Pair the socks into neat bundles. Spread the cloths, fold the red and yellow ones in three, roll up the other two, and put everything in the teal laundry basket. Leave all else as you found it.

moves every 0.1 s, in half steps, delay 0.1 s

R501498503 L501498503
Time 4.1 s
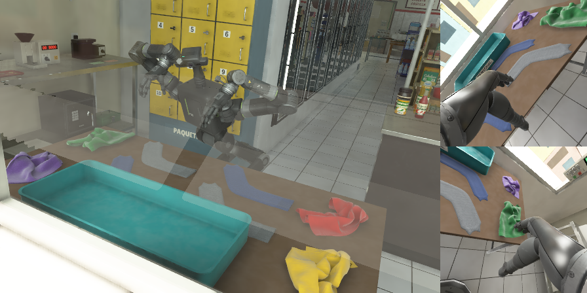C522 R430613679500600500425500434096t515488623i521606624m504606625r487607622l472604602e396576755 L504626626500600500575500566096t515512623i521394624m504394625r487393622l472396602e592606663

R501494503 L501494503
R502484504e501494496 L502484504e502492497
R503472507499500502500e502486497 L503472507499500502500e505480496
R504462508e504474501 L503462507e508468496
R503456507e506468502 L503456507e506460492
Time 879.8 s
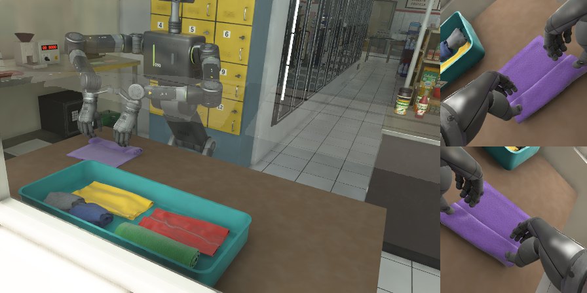C522 R376648623520594526475531408032t515523624i521570625m504571625r488571622l472572609e332565693 L411648608505594533550469581031t515476624i521430625m504430625r487429622l472427609e500591616

R517488543464500514500 L517486543466500515500
R519492544467500514500 L519492544467500514500
R518498541469500513500 L516498540468500512500
R515502534467500514500 L515502534467500514500
R513502528468500512500e492536519 L513504531469500513500
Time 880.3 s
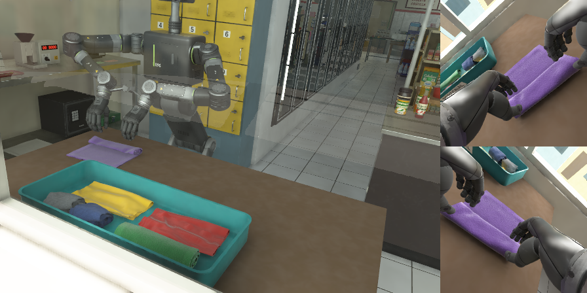C522 R380646632508600497473499404032t515523624i521570625m504570625r488571622l472572609e326566702 L415646617492600503552501585031t515476624i521430625m504430625r487429622l472427609e509594619

R508502520473500511500 L509502523475500512500
R507502514480500508500 L504502515480500508500
R504502508489500505500 L503502507489500505500
R501500503496500502500
L502498501
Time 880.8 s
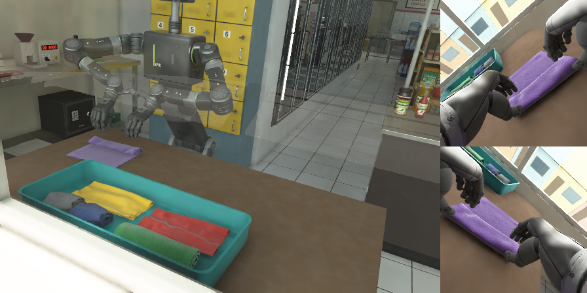C522 R382647635500598479474479406031t515523624i521570625m504570625r488571622l472572609e324574705 L416647620484598486551520584031t515476624i521430625m504430625r487429622l472427609e512600622

hold
Ri500501500m500501500r500499500 Lm500499500r500501500l500501500
R500502500t500505499i500498500m500499500 L499504502497500501500t500496499i500503499m500501500e495498497
R498510499499500502500t500501500i500499500m500500501 L498510503t500499500i500501500
R497518498496500502500t500503500m500499500 L497516505494500501500t500497500i500502500m500501500
R495524497494498501500t500498501 L497522505494500501500t500501501i500499501
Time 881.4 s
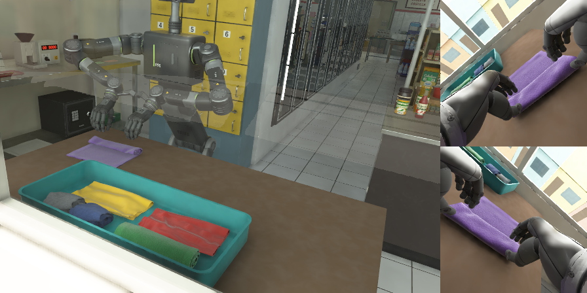C522 R381649635500598478474479406029t515525624i521569625m504570626r488570622l472572609e324575705 L416648620484597485551522583028t515475624i521432625m504431625r487430622l472428609e512600622

R497526498494498501500 L499526504494500501500i500499500
R498526499496500502500e507520497 L501526503494500501500t500502500
R500524500496500502500e510516492 L500524500494500501500t500501500
R500520500496500502500m500501500 L501522498496500502500
R500514500 L501516498
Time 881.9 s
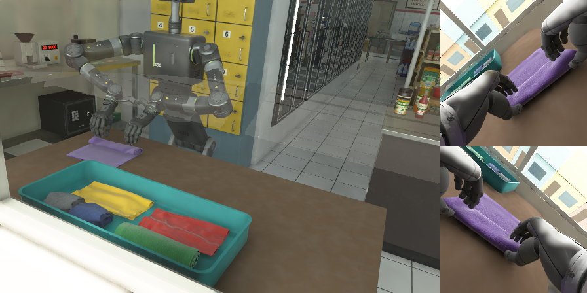C522 R381656634498597474475475406030t515524625i521569625m504569625r488570622l472572609e326580705 L416655620483596480551526582030t515476624i521431625m504431625r487430622l472428609e511604624

R500510500497500501500 L500508500
L500504500
hold
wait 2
R500500500 L501500503
R499506502 L501504503497500501500
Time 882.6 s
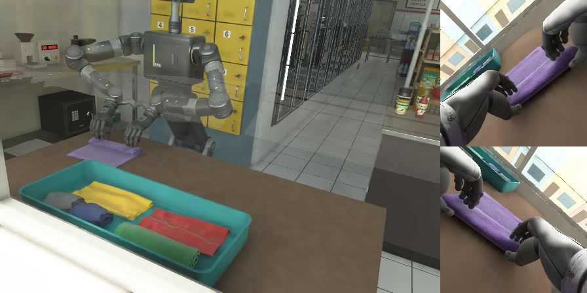C522 R380658633498596473476473407030t515524625i521569625m504570625r488570622l472572609e326582705 L415657620482596480551527582030t515476624i521431625m504431625r487430622l472428609e511605625

R501510503 L499508502
R501510503499502502500 L500510500
R502510501 L500510500
R502510501 L502510501
R502510501 L502510501
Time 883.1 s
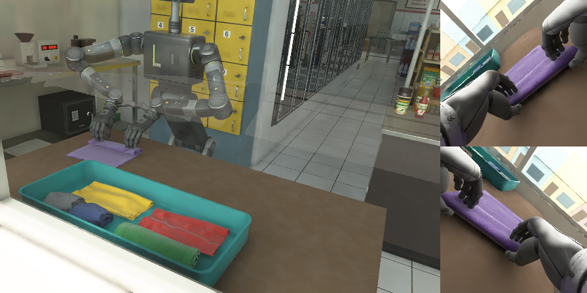C522 R380660633497596472475473407030t515524625i521569625m504570625r488570622l472572609e327584705 L415660620482596479551528582030t515476624i521431625m504431625r487430622l472428609e511607625

R502510501 L502510501
R500510500 L501510503
R502498501 L500498500m500500501
R499498502 L500496500
Rm500499501
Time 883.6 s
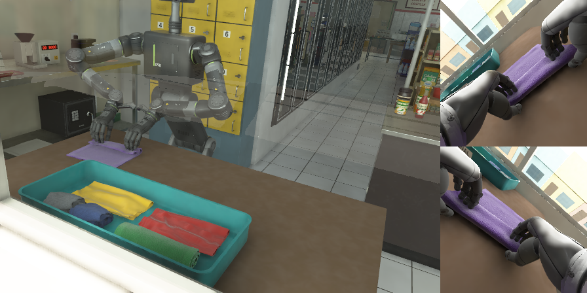C522 R380662634497596472475472407030t515524625i521569625m504570625r488570622l472572609e327586705 L415661620482596478551528582030t515475624i521430625m504431625r487430622l472428609e511608626

R500500500i500501501
Lm500499500
hold
Rt500503500i500497500m500497500r500498500l500498500 Lt500498500i500501500m500502500r500502500l500502500
R500498500t500506499i500493499m500493499r500495500l500495500 Lt500495500i500504500m500505500r500505500l500505500
R499498497i500493499r500495500l500495500 L499498497r500505500l500505500
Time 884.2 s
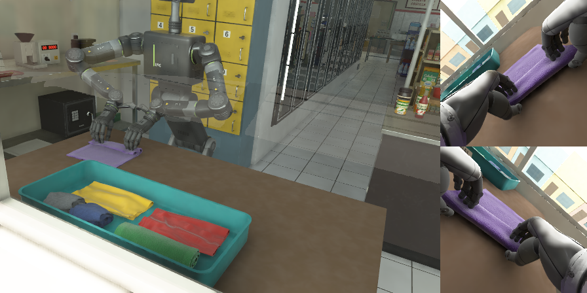C522 R380662633497596472475472407028t515525625i521568626m504568626r488569622l472571609e327586705 L415661620482596478551528582028t515475624i521431625m504432625r487431622l472429609e511608626

R498498496t500505500i500493500m500494500r500494500l500495500 L498498496t500495500i500505500m500505500r500505500l500505500
R499498494i500495500m500495500r500495500l500495500 L498498496t500496500i500505500m500505500r500506500l500506500
R499498494t500503500i500494500m500494500r500494500l500495500 L498498496t500496500i500505500m500505500r500506500l501506500
R499498494t500505500i500493500m500494500r500494500l500495500 L498498496t500496500i500505500m500506500r500506500l501506500
Rt500506500i500493500m500494500r500494500l500495500 L496500495t500495500i500505500m500506500r500506500l500506500
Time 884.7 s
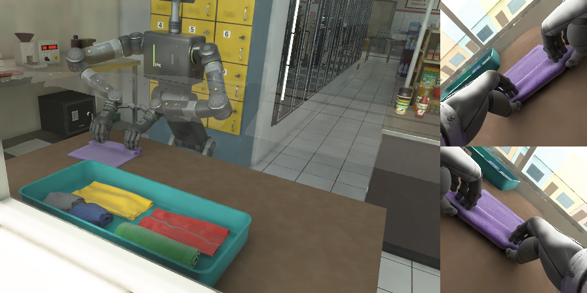C522 R380661632497596472475472407016t515529625i521560626m504560626r488560622l472563609e327585705 L415661619482596478551528582015t515468625i521438626m504439626r487439622l472439609e511607626

R499500497t500507499i500492499m500493499r500494500l500495500 L496500495t500495500i500506500m500506500r500506499l500505500
R499500494t500503499i500491499m500492499r500494499l500495500 L498500496t500494499i500506499m500507499r500507499l500506500
R499500494i500491498m500492498r500494499l501495500 L499500494t499493499i500507499m500507499r500506499l500506500
R499500494t499506498i500493498m500497498r500493499l501495500 L497500493t499498500i500506500m500508499r500506500l500506500
R499500494t500520495i499493497m501495497l500493500 L497500493i500506500m500508499r500506500
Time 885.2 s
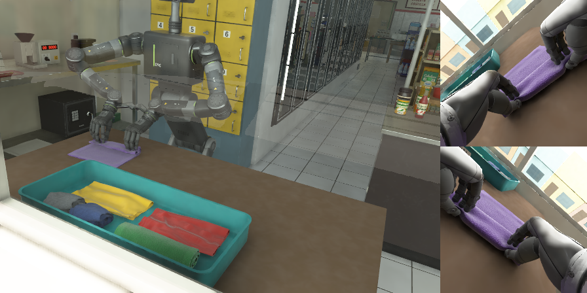C522 R380661631497596472475472407011t516527626i521551626m503554627r487552622l472555609e327585704 L414660617482596478551528582006t516465625i521445626m504445627r487448622l472448610e510607625

R498500496t502533489i498487494m501492496l500495500 Lt499498499i500508498m500508498
Rt504541481i498482491m501489494 Lt499489497i499505498m501505497
Lt501474491i498512495m501508495
Rt503537482i499479490m501491496r500499500 Lt503462484i498518492m501511494
Rm501491496 Lt504459479i498522489m501512493
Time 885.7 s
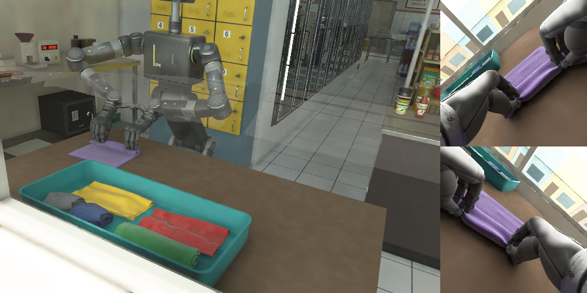C522 R380661630497596472475472407001t517536624i521552626m504551624r487548622l472549609e328585704 L413660617482596478551528582002t516465625i520447626m503449626r487452622l472451610e510607625

Rt503536482i498477489m500490495 Lt505461480
Li499523489
Lm504512494
Rt503536482i497476489m502490495
Lt504462480
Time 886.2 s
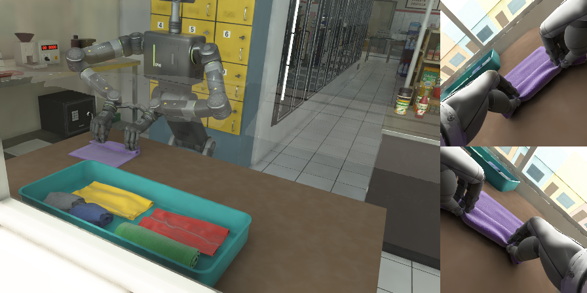C522 R380661630497596472475472407000t517537624i521553626m502550625r487548622l472549609e328585704 L413660617482596478551528582000t517463625i521447626m506449626r487452622l472451610e510607625

hold
Rt503537481m502490495
hold
hold
hold
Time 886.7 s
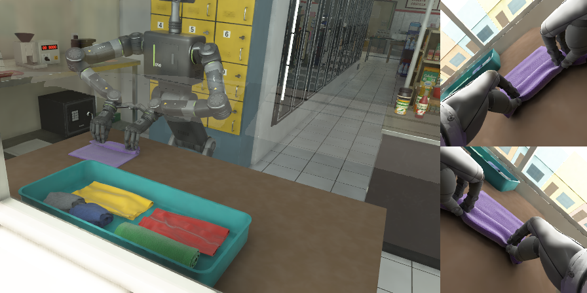C522 R380661630497596472475472407000t518536624i522552626m507550625r487548622l472549609e327585704 L413660616482596478550528582000t518463625i522447626m508449626r487453622l472451610e510607625

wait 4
R500500507503500499500 L503502507503500499500
R501500513504500498500 L505500513506500499500
R504496519506500499500 L510498521508500498500
R508494527507500497500 L514496526509500497500
R510492531511500495500e493484503 L514494529511500495500
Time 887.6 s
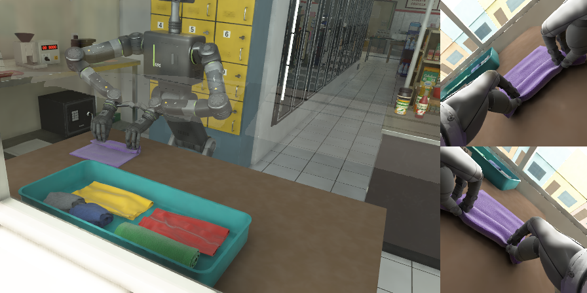C522 R380660632498597475475475406000t518536624i522552626m507550625r487548622l472549609e327584705 L415660619482597482551525583000t518463625i522447626m508449626r487452622l472451610e511607625

R510490531513500495500e493476500 L513490531513500495500
R510486528513500495500 L513486528513500495500
R510484524516500494500 L510484524516500494500
R505484511520500492500 L505484513520500492500e495478487
R499482497523500491500 L501484498522500489500
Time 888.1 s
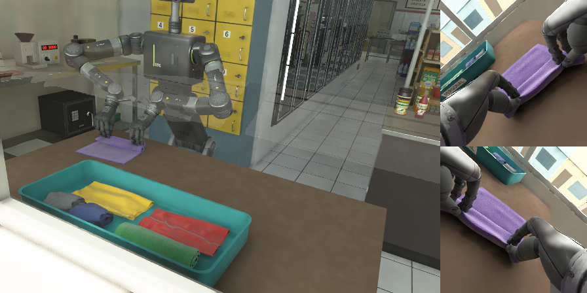C522 R383658639503599485474487404000t518536624i522552626m507550625r487547622l472549609e325580706 L418657626487599493551513585000t518463625i522447626m508449626r487453622l472451610e512605625

R495482487526500491500 L496482485525500488500
R493482481527500489500 L492482480527500489500
R490482476527500489500 L490482476527500489500
R489484473527500489500 L491484474527500489500
R492490473527500489500e519464469 L492488473527500489500
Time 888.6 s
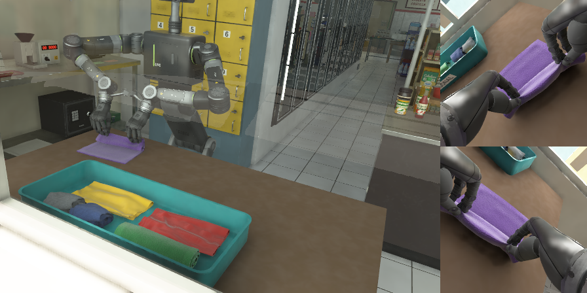C522 R381653636513599510474513404000t517536624i522552626m507549625r487547622l472549609e326570702 L416653623498599517551486585000t518463625i522447626m508449626r487453622l472451610e509598620

R491494474527500489500e521472469 L492494473527500489500
R491498474527500489500e519484472 L492498473527500489500
R491500474527500489500e522496471 L490500472527500489500
R492504476527500489500 L490504472527500489500
R492502473525500488500 L489502471525500488500
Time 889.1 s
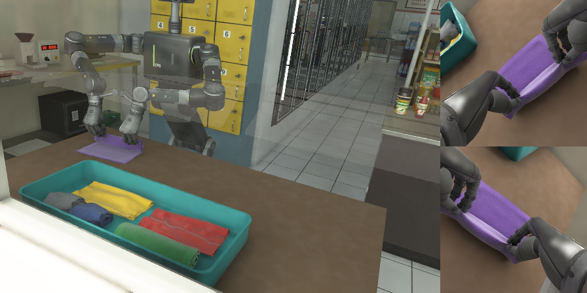C522 R379653630523592533477538411000t517536624i522552626m507549625r487547622l472549609e331564694 L414652616508591540549461578000t518463625i522448626m508449626r487453622l472451610e503595618

R492510476527500489500 L492508473525500488500
R492508476524500490500 L491508474524500490500
R495512479524500490500 L492512476523500491500
R493516481521500490500 L491516477520500492500
R493518481517500492500 L493518481517500492500
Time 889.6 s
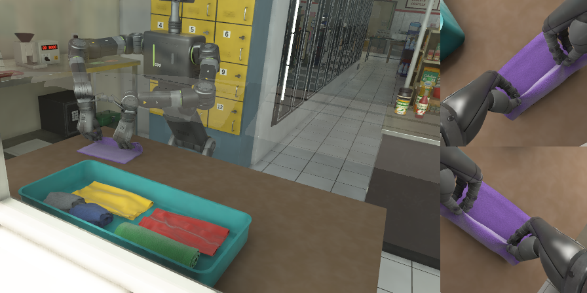C522 R378655623532579553482560422000t517537624i522552626m507549625r487547622l472549609e338571686 L412655609516579560544440567000t518463625i522448626m508449626r487453622l472451610e493594617

R493518486515500496500 L494518484514500493500
R497516491512500496500 L495516489511500495500
R499510494508500496500 L497510493508500496500
hold
hold
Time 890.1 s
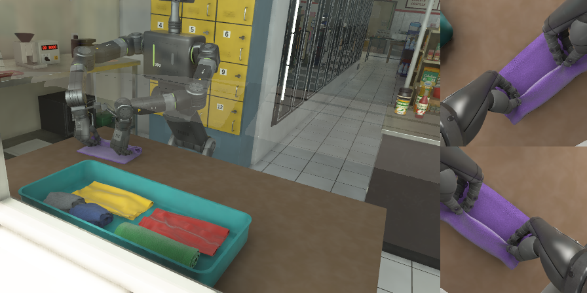C522 R376659620536571561485569429000t517537624i522551626m507549625r487547622l472549609e347578680 L411659606520571568541431560000t518463625i522448626m508449626r487453622l472451610e484595618

L501498503
hold
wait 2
Rt502533485i497480491m498492496r500502500l499502500 L500496500502500501500t502466483i498519491m497510494r500498500l500499500
R501494503t500515494i498496498m498503499r499511501l498508501 L501494498t499484493i499504497m496499498r500489501l499493501
R499492502t499495499i499512499m498516500r500515501l499519501 L501492498499500502500t498506499i500488499m496486499r500481500l499480501
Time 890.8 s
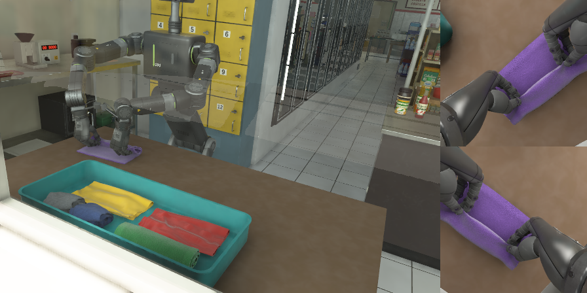C522 R376659620536571561485569429000t517537624i522552626m507549625r487548622l472549609e347578680 L411659606520571568541431560000t518463625i521448626m508449626r487453622l472450610e483595618

R497492501496500502500t499486500i500517499m498520500r500517500l500520500 L501492498496498502500t498515500i501483499m498483499r500480500l500480500
R497492498493500503500t499483501i500518499m499518500r501510499l501512499 L499490497493498503500t498518500i500483499m499483499r501488499l501486499
R498490496492500504500t499489501i500511500m499508501r500509499l501507499 L498488496491500503500t499511500i500491500m499491500r501494500l502494499
R499488497492500504500t500497500i500503500 L498488496491502503500t500503500i500498500m500497500l501497499
R498486496491500503500r500504500 L498488496491500503500
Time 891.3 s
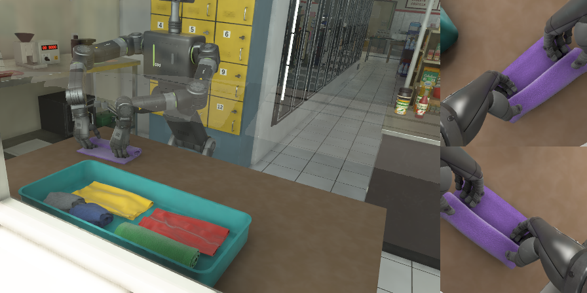C522 R376658620534574558484566427033t515523624i521571625m504571625r487567621l472570609e345577681 L410657605518574565542434563034t515478624i521428625m504429625r488431622l472429610e485595618

R498484496488500504500m500499500l501501500e487480505 L498484496487500505500
R498480496483500508500e481470511 L499480497483500508500t500499500e522486493
R500474500479500510500e474466516 L500476500480500508500e527484492
R501470503474500509500e471462521 L502470501476500510500e532484492
R502472508472502513500e469458528 L503470507472500513500
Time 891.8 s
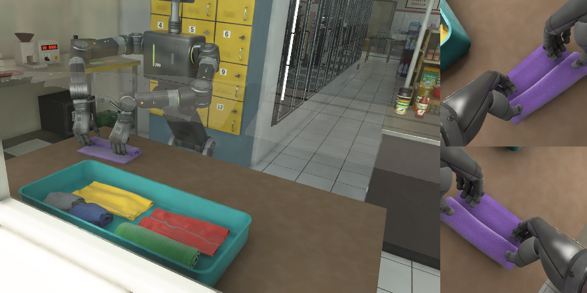C522 R375654618529583548480555419033t515523624i521571625m504570626r487571621l473573609e341570684 L410653603514582555545445570033t515477624i521429625m504429625r488430622l473427609e490592616

R504468512469502513500 L505470511469500513500
R509472518467500514500 L507474519468500512500
R509478526467500514500 L509478526467500514500
R514482536467500514500 L514482536466500515500
R517486543467500514500 L519486544466500515500
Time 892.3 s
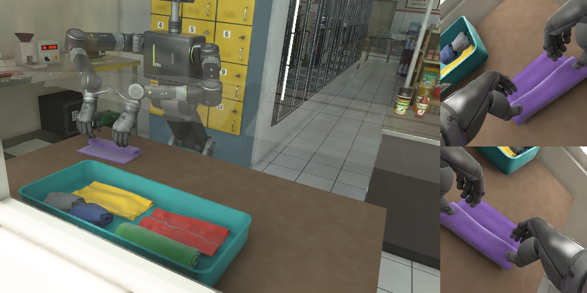C522 R376648620519596523475527407033t515523624i521571625m504570626r487571621l473573609e333560692 L411647605503595530550473582033t515477624i521429625m504429625r488430622l473427609e501590616

R520492545467500514500e478510529 L519492547467500514500
R518498541467500514500e480524525 L517496543469500513500
R514502536469500513500e483532522 L514500536469500513500
R511504529471500511500e488540518 L513504528469500513500
R510502521473500511500 L510504521473500511500
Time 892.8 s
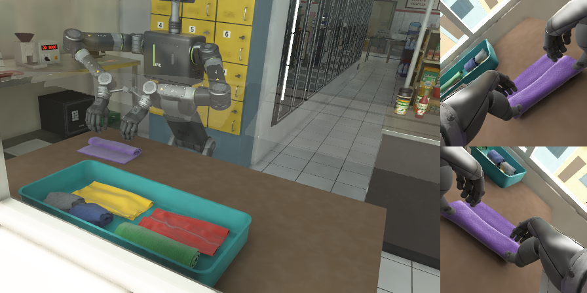C522 R380646630506600494473496404033t515523624i521571625m504570626r487571621l473573609e327563699 L415646614490600501552505586033t515477624i521429625m504429625r488430622l473427609e510594619

R508502513480500508500 L506504516483500508500
R503502507489500505500 L503502509489500505500
hold
L500498500
hold
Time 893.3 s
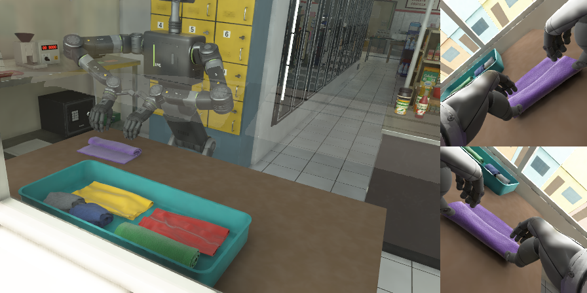C522 R381647632500598479474480406033t515523624i521571625m504570626r487571621l473573609e326569701 L416647617484598486551521584033t515477624i521429625m504429625r488430622l473427609e512599621

Rr500499500 Li500501500m500501500
R502504501496500502500i500499500 L501502503497500501500t500496499m499500500
R504510501493500503500 L502510504494500501500t500499500m500501500
R504518501491498503500 L503518502491500503500t500496500i500501500
R501522498488498504500 L502524501488500504500t500492499i500504500m500502500
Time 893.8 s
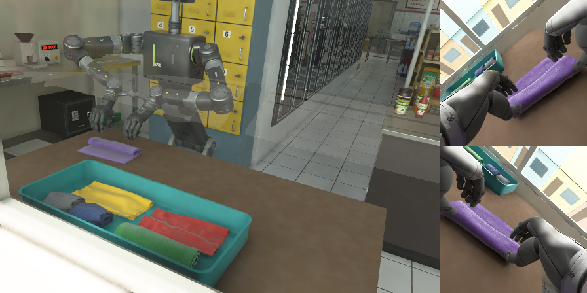C522 R381648632499597477474478406032t515523624i521570625m504570626r487570621l473573609e326571701 L416648617484597484551522583030t515475624i521430625m504429625r488430622l473427609e512599622

R500526500491500503500 L502526501491500503500t500502500i500500501m500500501e500512507
R500526500493500503500 L501526503494502501500
R500524500496500502500 L500522500496500502500i500498500
R500522500497500501500e506514494 L500522500497500501500
R502516501497500501500 L500516500497500501500
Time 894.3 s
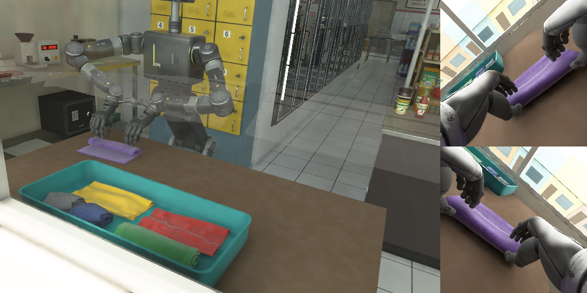C522 R381655631497595470476470408032t515523624i521570625m504570626r487570621l473573609e328578701 L416654617481596478551529581031t515476624i521431626m504430626r488430622l473427609e513603624

R500508500 L500508500
hold
L500500500
R501498503
hold
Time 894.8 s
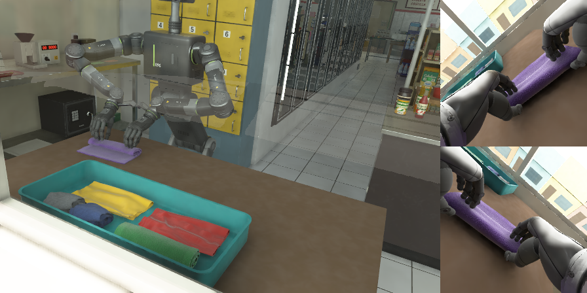C522 R381657631496595469476469408032t515523624i521570625m504570626r487570621l473573609e328580701 L416657616481595476550530581031t515476624i521430625m504430626r488430622l473427609e512604624

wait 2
R502500501 L502500501
R502506501 L502504501
R502508501 L501508503
R499510502 L501510503
R499510502 L501510503
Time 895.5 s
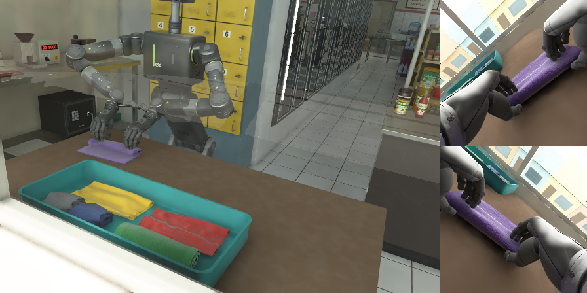C522 R381659631497595469476469408032t515523624i521570625m504570626r487570621l473573609e328581700 L416658616481595476550530581031t515476624i521430625m504430626r488430622l473427609e512605625

R499510502 L501510503499500502500
R502510501 L501510503
R502510501 L502510501
R501510503 L502512501m500501499
R499496502 L501496503
